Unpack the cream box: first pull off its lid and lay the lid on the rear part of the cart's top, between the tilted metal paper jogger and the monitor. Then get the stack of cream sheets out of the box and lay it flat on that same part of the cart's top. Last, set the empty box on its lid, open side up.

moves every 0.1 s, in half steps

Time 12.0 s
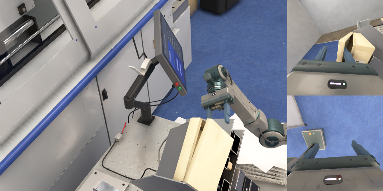C541 R733825764500600500549500587110e816803747 L541787531493522403414549517054e599846572

hold
hold
hold
L502498492508512502500
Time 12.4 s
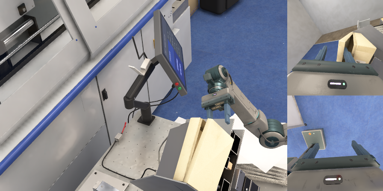C541 R733825764500600500549500587110e816803747 L541787531493522403414549517054e599846572

L505498487516524504500
L504500480521534507500
L503502479521536507500
L494506478521536507500
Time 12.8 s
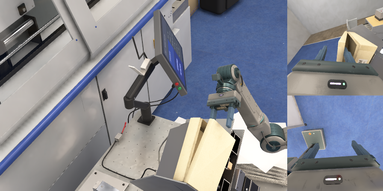C541 R733825764500600500549500587110e816803747 L541788528473533410418542540054e599848567

L488510480521534507500
L486512481522534505500
L486510481522534505500
L492506486516524504500
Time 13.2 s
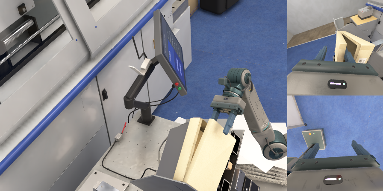C541 R733825764500600500549500587110e816803747 L538790525454543422428532561054e599848558

hold
hold
L500498500500500500460
L500498500500500500460
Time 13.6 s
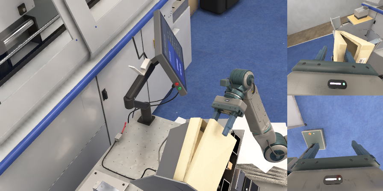C541 R733825764500600500549500587110e816803746 L538790525451544425429531564054e599848556

L501498498500500500460
L504498497500500500460
L504498497500500500478
hold
L502498497
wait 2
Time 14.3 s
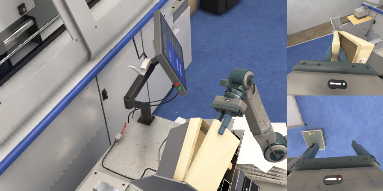C541 R733825764500600500549500587110e816803747 L538790524451544425429531564019e599848556

L505498496494492499500
L507492492490484497500
L506474485488482498500
L507458479490486497500
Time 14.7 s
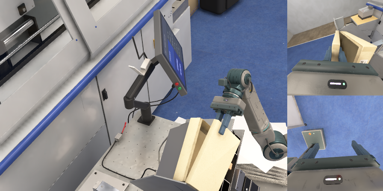C541 R733825764500600500549500587110e816803747 L538789523457542420426534557019e599848558

L507462483
L506476490497496501500
hold
hold
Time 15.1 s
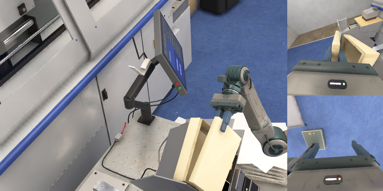C541 R733825764500600500549500587110e816803747 L539784521460540417424536554019e598844559

hold
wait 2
L503498499
hold
hold
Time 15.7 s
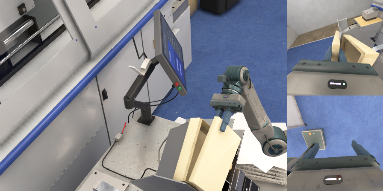C541 R733825764500600500549500587110e816803747 L539784522460540417424536554019e598844559

R503494499 L501494498
R504482497e498480499 L501482498e499484502
R504464497e500464500 L502464497e499466502
R504446497e500442496 L504446497e499450502
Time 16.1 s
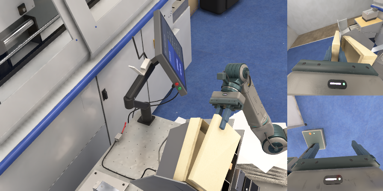C541 R733821764500600500549500587110e816800746 L538780522461540417424536554019e598841560

R504436497e501420489 L504436497e500440504
R502438497e501422489 L504436497e499440506
R502444497e499434493 L502444497e500444504
R501450498e498446499 L501450498e499452502
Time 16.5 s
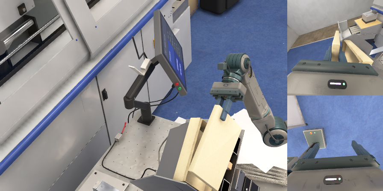C541 R733811764500600500549500587110e816787745 L539770522461540417424536554019e598831560

R502450501e499450502 L501452498e500452500
R503454499e498462508 L501454498e501456498
R504466497e496480511 L504466497e502466497
L504482497
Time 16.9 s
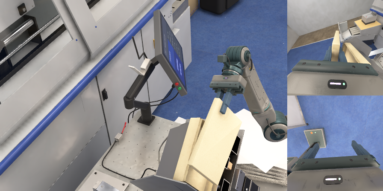C541 R733803764500600500549500587110e816781746 L539763522460540417424536554019e598823560

hold
hold
hold
hold
hold
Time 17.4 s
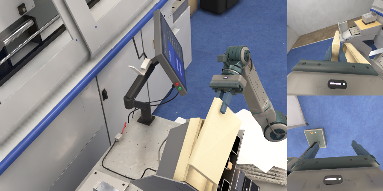C541 R733803764500600500549500587110e816781747 L539763522461540417424536554019e598822559

L497470510491514500500
R503498499 L489446524480526498500
L487428536473534499500
L488426542470536497500
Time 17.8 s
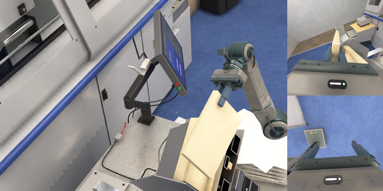C541 R733803764500600500549500587110e816781747 L537756525451533419431542559019e598821562

L492426544468534496500
L493428546469534494500
L495432550468532491500
L499434555468530491500
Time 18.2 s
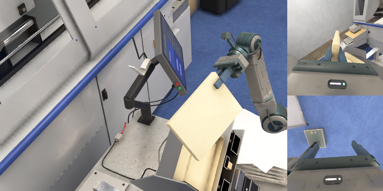C541 R733803764500600500549500587110e816781747 L535743534435520427446556563019e598818567

L503440561466528491500
L506448567466528488500
L508458576465526485500
L511466584465526485500
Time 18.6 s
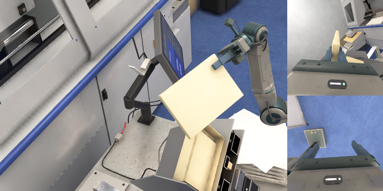C541 R733803764500600500549500587110e816781747 L536734546424511436462572557019e599815575

L513480592466524483500
L517494601467524482500
L519512609468522480500
L521526615468522480500
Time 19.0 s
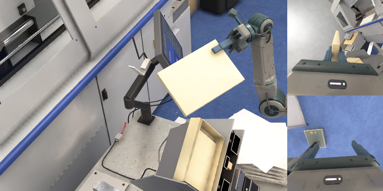C541 R733803764500600500549500587110e816781746 L538732565416508446479587545019e601816587

L522540617469520478500
L521552615470520479500
L520564612475518479500
L520574607478518478500
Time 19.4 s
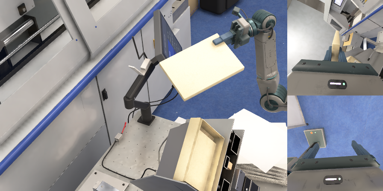C541 R733804764500600500549500587110e816781746 L542741586411510455495595529019e607824602

L520582600478518478500
L516588596478518478500
L512594589478518478500
L510600585478518478500
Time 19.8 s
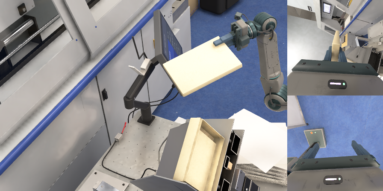C541 R733803764500600500549500587110e816781746 L545757605408516463511598515019e615835613

L507606577476518477500
L501610572477518476500
L495614563477518476500
L489618558477516476500
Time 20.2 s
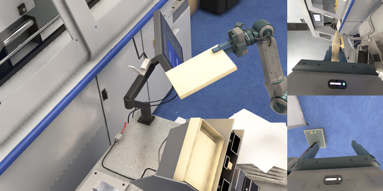C541 R733804764500600500549500587110e816781746 L545777619408525471526597499019e624848619

L483620552477516476500
L479622546478516474500
L475624541478514474500
L472626535479514472500
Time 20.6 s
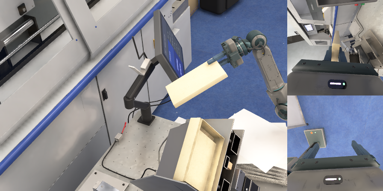C541 R733803764500600500549500587110e816781746 L542799628410535475540590482019e630858620

L469626531481512473500
L467624527483512472500
L466624524487512474500
L466626524489510474500
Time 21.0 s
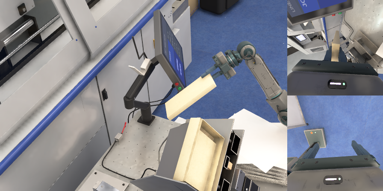C541 R733803764500600500549500587110e816781746 L535822634415547477553579469019e632865616

L469626524492510473500
L471626527494510474500
L474624531498510474500
L477624538502510476500
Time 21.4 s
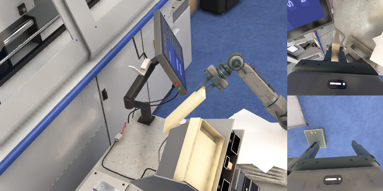C541 R733803764500600500549500587110e816781746 L530845639423560480563568462019e633868613

L480622544505510478500
L483620552511512481500
L483616559516514484500
L482614565521516487500
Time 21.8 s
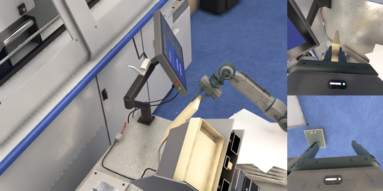C541 R733803764500600500549500587110e816781746 L526868649430571488569562461019e633870612

L477608570527518492500
L472600571533518498500
L462582564537518504500
L456564551539516512500
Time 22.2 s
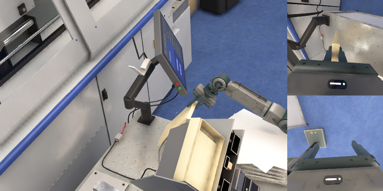C541 R733803764500600500549500587110e816781746 L521887661432573509567566465019e632871610

L445540529539514520500
L443526512538512523500
L459522500527508517500
L479528497
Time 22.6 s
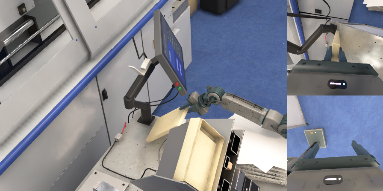C541 R733803764500600500549500587110e816781746 L511894666426561528557579477019e630872604

L497532498
L501532498501500503540
L501522498499500502540
L501510498500500500540
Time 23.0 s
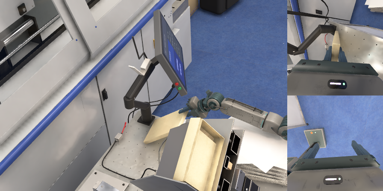C541 R733804764500600500549500587110e816781746 L511900666425559530555581478019e630873603

L500502496501500498540
L499496497500500500540
L500496496500500500540
L501496498500500500531
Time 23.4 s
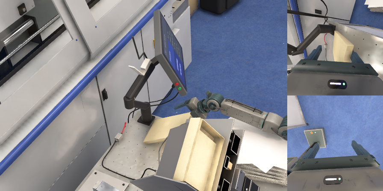C541 R733803764500600500549500587110e816781746 L511901666425559530555580478099e630873603

hold
L502500497
L506522494498500492500
L511546492494500483500
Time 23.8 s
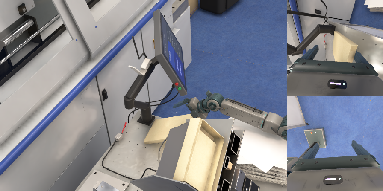C541 R733803764500600500549500587110e816781746 L511902665426560530556580477110e630873603

L514562492490500476500
L516566493489500475500
L516562493490500476500
L514554492491500479500
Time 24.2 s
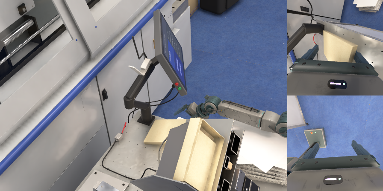C541 R733803764500600500549500587110e816781746 L513914665436572526567569473110e627868605

L513548493493500480500
L510540494495500484500
L507526495497500489500
hold
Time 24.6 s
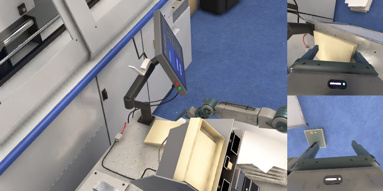C541 R733803764500600500549500587110e816781746 L515922664443579523574561470110e623862606

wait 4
L502496497
hold
hold
L502496497
hold
hold
L516498493497500496500
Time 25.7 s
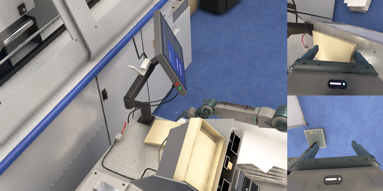C541 R733803764500600500549500587110e816781746 L515922664444580523574560470110e623861607

L528498486498500492500
L537490484497500489500
L534474484496500491500
L522444489
